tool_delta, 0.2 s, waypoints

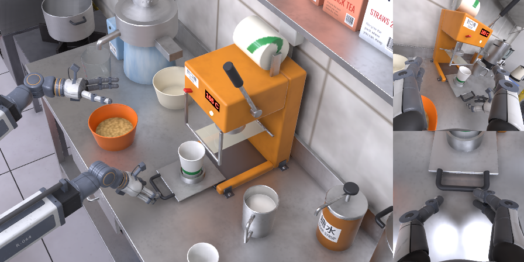R -147 1387 1084, 50 78 37, 60 -1 -80, 55, tips 0 -37 145, 12 35 146, -12 35 146. L -267 1119 1277, 100 7 -3, -1 -31 -95, 126, tips 0 75 145, 12 -74 147, -12 -74 147. Camera 1421, 1 71 70, 100 -1 0

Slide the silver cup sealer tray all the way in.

R524503521500502501501t500500500i500500500m500500500 L500500500
